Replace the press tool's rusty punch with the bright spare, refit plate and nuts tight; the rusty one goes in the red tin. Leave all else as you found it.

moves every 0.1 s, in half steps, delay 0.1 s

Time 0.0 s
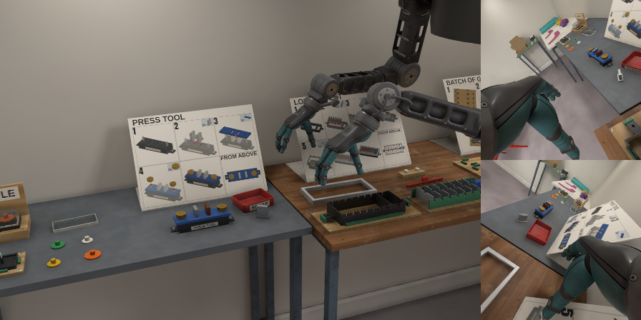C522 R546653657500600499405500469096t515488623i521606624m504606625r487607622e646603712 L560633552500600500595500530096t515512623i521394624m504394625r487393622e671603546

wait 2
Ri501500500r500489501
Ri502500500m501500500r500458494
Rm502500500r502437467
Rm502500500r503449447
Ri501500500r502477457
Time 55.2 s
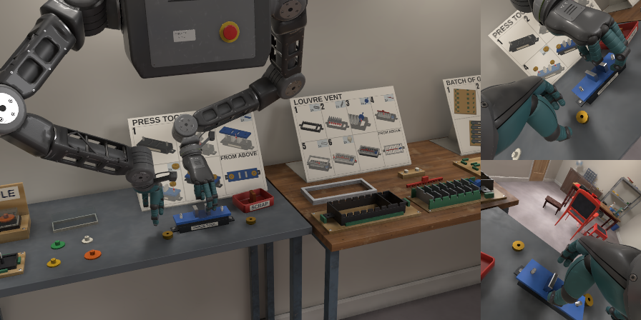C522 R475665586501600501545500411060t515509624i524585626m507584625r490541565e535589644 L439668568500600500521500402044t515482624i524423626m507423626r490460566e381571498

R612516496500430500500 L525546507500414500500
R612528494498430499500 L523538507500424500500
R595540497499442498500 L513524504499446502500
R570542498499456498500 L510512503500470500500
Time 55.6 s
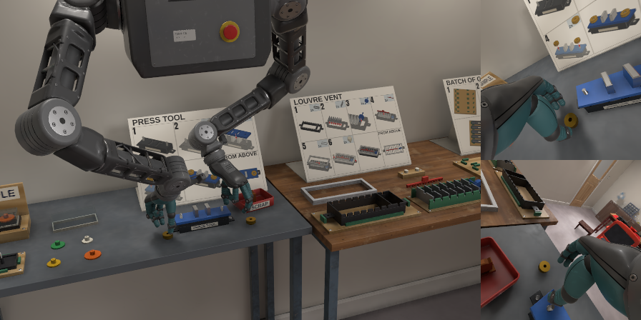C522 R497670585500600500581500441060t515509624i524585626m507584625r490540566e538587646 L443676570500600500567500426044t515482624i524423626m507423626r490460566e405578497

R538534499500474500500 L502504501500486500500
R515522498500490500500
R504512499
R501504498
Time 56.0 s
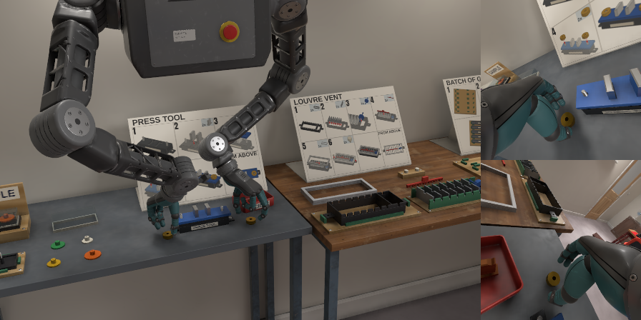C522 R502676585500600500587500451060t515509624i524585626m507584625r490540566e538587646 L444676570500600500572500431044t515482624i524423626m507423626r490460566e408578497

hold
hold
R499502502t500505500i500495500m500495501 L500502500t500499500i500501500m500501500
R501504502 L500504500
R501508502i500495500m500495500 L500508500
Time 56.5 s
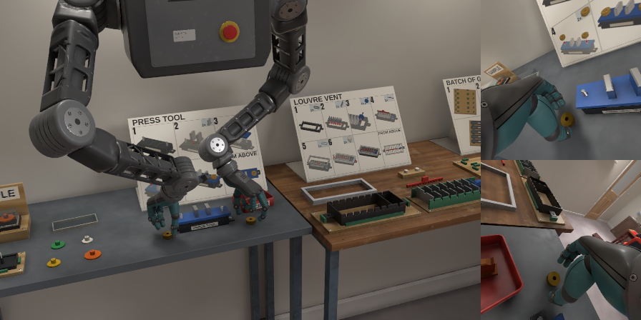C522 R502676585500600500587500451053t515513625i524581626m507581626r490540566e538588646 L443676570500600500572500430043t515482624i524424626m507424626r490460566e408578497

R502512501t500504500i500495500m500494500 L500514500
R500516500t500504500i500495500 L500518500
R500518500t500504500m500497500 L500518500
R499516502t500505499i500497499m500497499 L500514500
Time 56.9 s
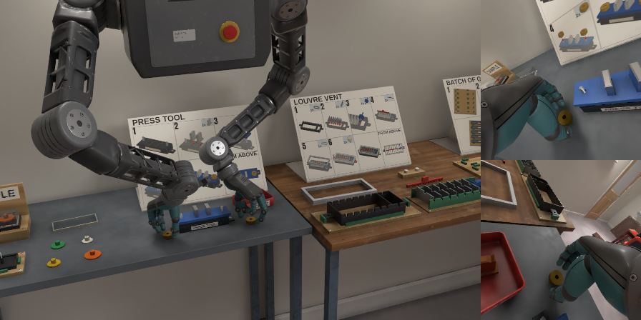C522 R502679585500600500587500451043t515517625i524576626m506575626r490540566e537589645 L443680570500600500572500430042t515482624i524424626m507424626r490460566e409580498

R500510500t500500499i500499500m500500499 L500508500
R500504500t499500500m500501500 L500504500
Rt500499500i500501500
hold
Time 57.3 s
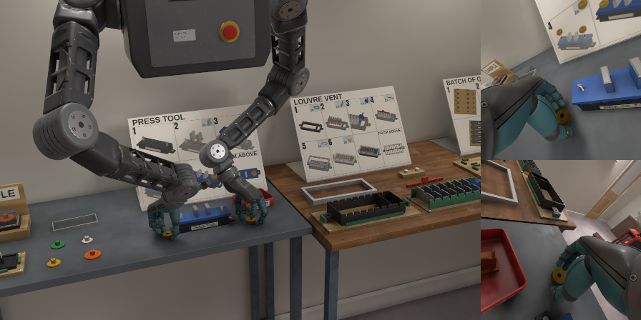C522 R502681585500600500587500451042t515518624i524575625m506576625r490540566e537589644 L443681570500600500572500430042t515482624i524424626m507424626r490460566e409580499

hold
Rt500511500i500489500m500488500 Lt500488500i500512500m500513500
hold
Rt500511500i500489500m500488500 Lt500489500i500512500m499511500
Rt500499500m500498500 Lt500497499i500501499m499501499
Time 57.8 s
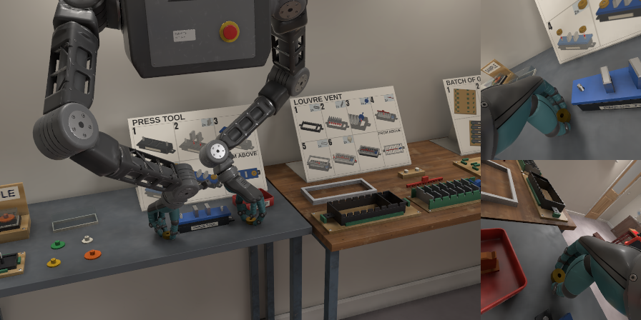C522 R502681585500600500587500451025t515526624i524566626m507566626r490540566e537589644 L444681570500600500572500430024t515474625i524434626m507434626r490460566e409580499

Rt501504499i500498499m500497498r500500499 Lt501490497i499503498m499503497r500500498
Rt501511497i499496498m499495497r500500497 Lt502484494i499506497m500506496r500500497
Rt502518495i499494498m499493497 Li499507498
Rr500500497 Lt501490498r500500497
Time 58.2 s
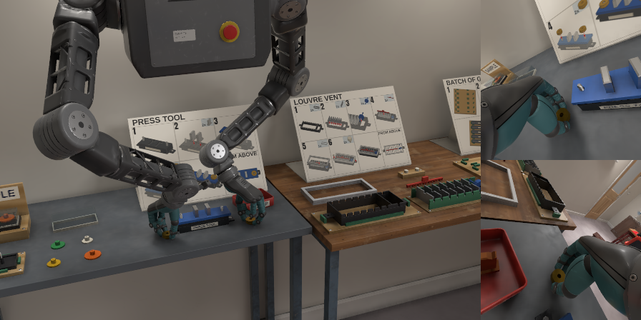C522 R502681585500600500587500451023t515527624i524565625m506565625r490540564e537589644 L443681570500600500572500430022t515471623i524434625m506434625r490460563e409580499

R500496500i499492498m500492498r500500497 L500496500m500506498r500500497
R500490500m500492497 L500490500t500490498
R498480501t501515496r500500497 L500480500i499505499m500505499r500500497
R493468502r500501497 L500468500
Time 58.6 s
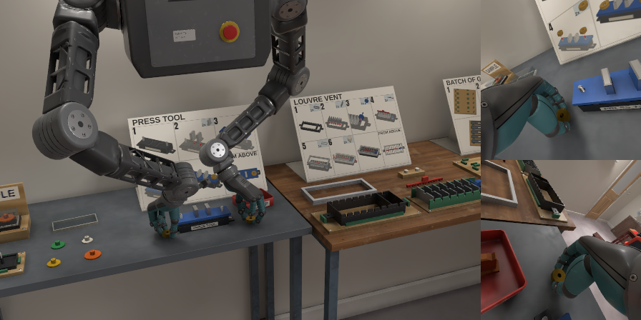C522 R502679585500600500587500451022t515528624i524565625m506565625r490540561e537589644 L443680570500600500572500430023t515472624i524435625m506435625r490459560e409580498

R477458506 L505458506
R452454513r500501497 L512454516r500499498
R430458519 L523458534
R418468522 L534466554t501487497i499507499m500506498r500499498
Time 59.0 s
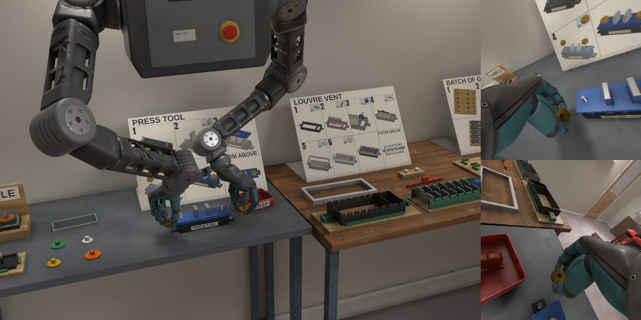C522 R493670587500600500587500451022t515528624i524565625m506564625r490542557e533587647 L446670573500600500572500430023t515472624i524434625m506434625r490459557e410577496

R427480520r500501499 L537478557t502485496i499507498m500507497r500499499
R448490514 L531490545t502484495i498508498m500508497r500499499e522528525
R471496506 L518498524r500499499e501524523
L505500510
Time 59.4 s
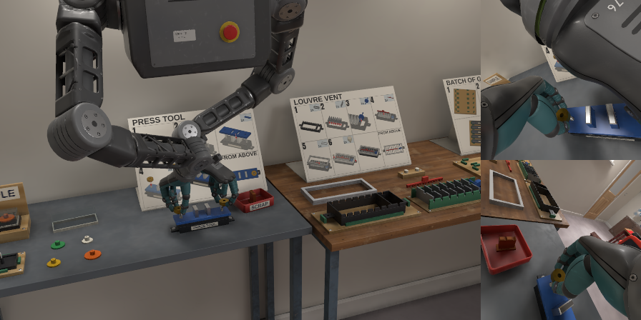C522 R483667590500600500587500451022t515528624i524565625m506564625r490542556e526587647 L452667582500600500572500430022t515472624i524435625m507435625r490458556e415581500

R498500501
hold
hold
R500502500 L500500500
R500504500 L502500499
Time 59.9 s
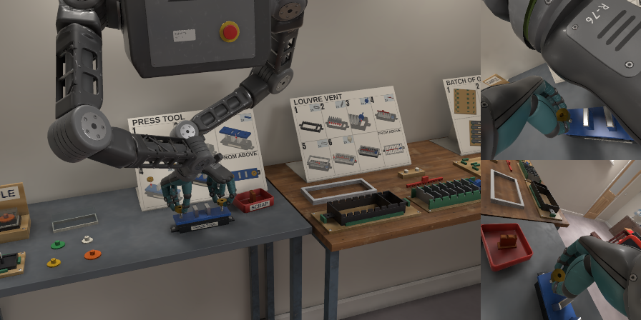C522 R482667590500600500587500451022t515528624i524565625m506564625r490543556e525587647 L452667583500600500572500430022t515472624i523434625m507435625r490457555e415583501

R500508500 L502504499
R500510500 L502506499
R500510500 L500508500
R501508498 L500510500
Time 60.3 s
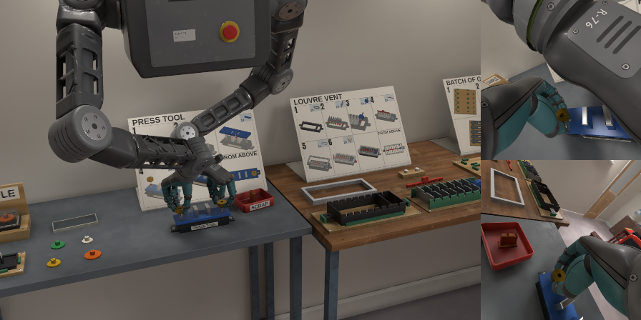C522 R482669590500600500587500451022t515528624i524565625m506564625r490543556e524587647 L453668582500600500572500430022t515472624i523434625m507435625r490457555e415583502

L500508500
L500506500
R500500500
hold
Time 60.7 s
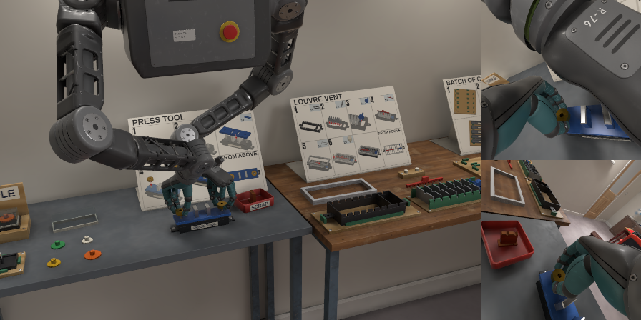C522 R482670590500600500587500451022t515527624i524565625m506564625r490543556e524588646 L452670582500600500572500430022t515472624i523434625m507435625r490457555e415583502

hold
R500502500 L500502500500502500500
R500504500 L498502501
R500506500 L498504501
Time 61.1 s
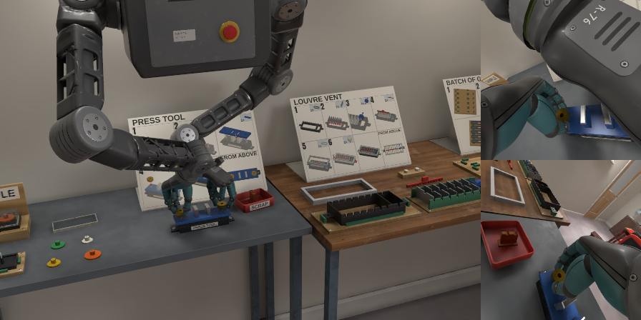C522 R482670590500600500587500451022t515527624i524565625m506564625r490543556e524588646 L452670582500600500571500430022t515472624i523434625m507435625r490457555e415584502

R502504501500502500500 L498504501500502500500
R502502499500504500500
R502502499500508500500i498492498m500494498r500501500 L498502501500508500500
R502502501500526500500 L498500501500526500500
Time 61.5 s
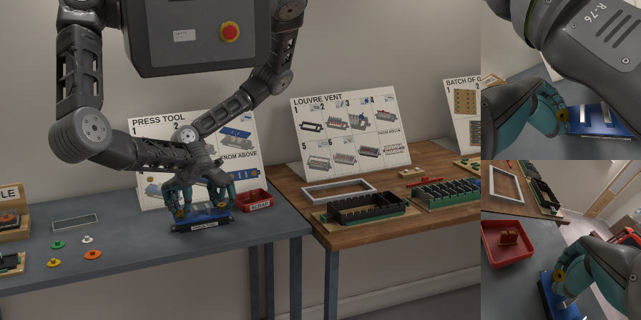C522 R482671590500600500586500449022t515527624i524564625m506564625r490543556e525588646 L452671583500600500570500429022t515472624i523435625m507435625r490457555e414584502

R502502501500548500500 L498500501500548500500t500483495m500506498
R502502499500562500500e558498501 L498500501500562500500
R502502499500568500500 L498498501500568500500
R502502499499572502500 L498500501500570500500
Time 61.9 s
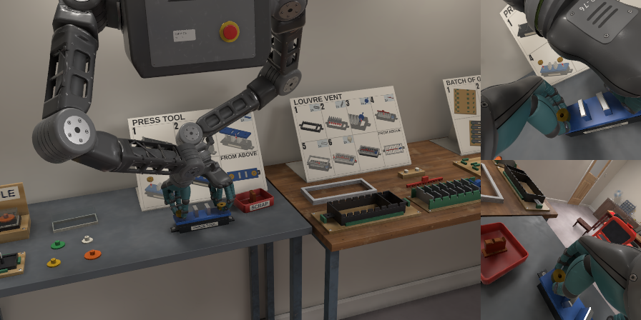C522 R482671590500600500564500423022t513527624i523564625m506564625r490543556e535588646 L452671583500600500542500409022t516472624i523435625m507435625r490457555e400584503

R502502499499568502500 L500500500500568500500
R502502501499544502500 L500500500500544500500e439502522
hold
Rt504517496
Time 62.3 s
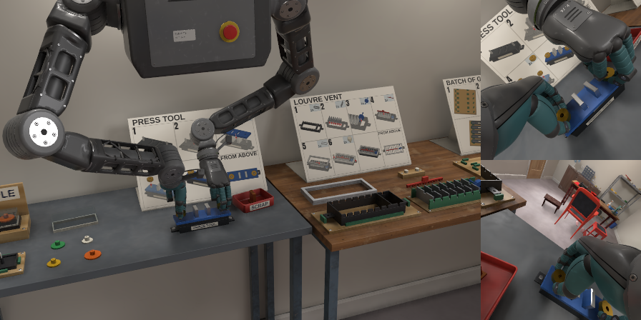C522 R482671591500600500531500405022t513527624i523564625m506564625r490543556e546587644 L452671582500600500505500400022t516472624i523435625m507435625r490457555e388584506

hold
R502502499t504513497i499495498m500495498 L498500501t499487497i500506499m500504499
R506504495t501504499i500498499m500498499 L494502507t500496499i500502499m500502499
R511506491t500499500i500501500m500501500 L492504512t500501500i500499500m500499500
R516506488t500497500i500504501m500504501 L489504517t500503500i499496500m500496500
